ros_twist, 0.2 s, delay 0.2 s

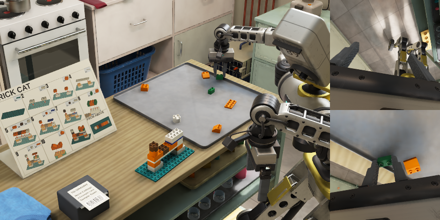R 204 -675 37, 0 0 -100, 100 -7 0, 30. L 319 377 283, 0 0 -100, 0 -100 0, 110. Base. Camera 631 1316 1081, -7 -85 -52, -100 9 0

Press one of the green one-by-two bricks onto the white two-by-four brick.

right_twist: {linear: {x: 0.082, y: 0.156, z: 0.083}, angular: {x: 0.00, y: 0.01, z: -0.21}}
right_gripper: {position: 0.000}
left_twist: {linear: {x: 0.000, y: 0.000, z: 0.000}, angular: {x: 0.00, y: 0.00, z: 0.00}}
left_gripper: {position: 0.110}
cmd_vel: {linear: {x: 0.000, y: 0.000}, angular: {z: 0.00}}
